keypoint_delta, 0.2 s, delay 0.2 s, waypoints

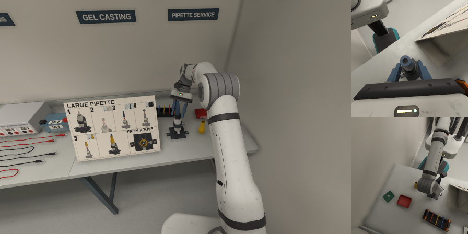R 12 513 586, -23 83 -51, -91 0 41, 45. Camera 670, 0 67 74, 100 0 0

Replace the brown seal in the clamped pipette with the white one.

R536500461391499543464499612
